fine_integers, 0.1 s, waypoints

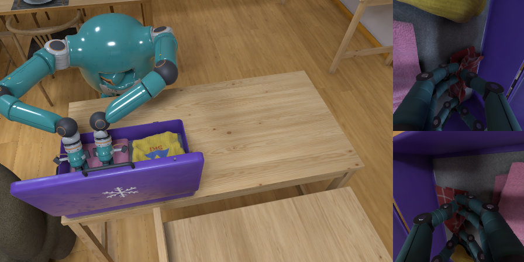R 653 -166 52, 50 5 -86, -86 0 -51, 0, tips 0 -6 144, 12 2 145, -12 2 147. L 652 -76 54, 52 -6 -85, 86 0 52, 0, tips 0 9 146, 12 -7 147, -12 -5 147. Base. Camera 1285 121 1097, -60 14 -79, 21 98 1
65275,-16563,5201,-19197,18920,-4721,0,0,-640,14353,1151,223,14522,-1152,211,14652,65243,-7612,5445,19096,18746,4712,0,0,946,14576,1151,-688,14710,-1151,-545,14742,0,0,0

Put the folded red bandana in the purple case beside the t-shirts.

64667,-16348,4533,-19432,19179,-4357,0,0,2098,12529,1151,-1931,13217,-1151,-2275,13115,64723,-7382,4859,19327,19024,4309,0,0,-2317,12421,1151,1920,13218,-1151,2135,13178,-70,-13,0
